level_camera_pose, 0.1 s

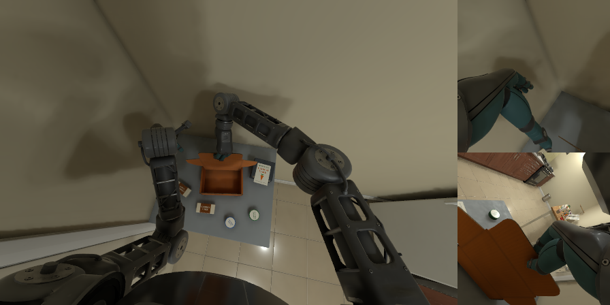R -34 618 232, -32 94 -12, 21 -5 -98, 0, tips 15 40 124, 20 53 126, 3 51 125, -12 48 121. L -225 532 256, 7 99 9, 77 0 -64, 96, tips 15 12 123, 21 -106 124, 4 -106 125, -13 -107 122. Base. Head 10 69. Camera 911, 0 93 36, 100 0 0
R491654308468594488521495402000t500500500i500500500m500500500r500500500 L444633314507599509577500436096t500500500i500500500m500500500r500500500 B500500500 E500500

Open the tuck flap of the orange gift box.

R492654308468594489518495402000t499526488i499480491m502494496r500497499
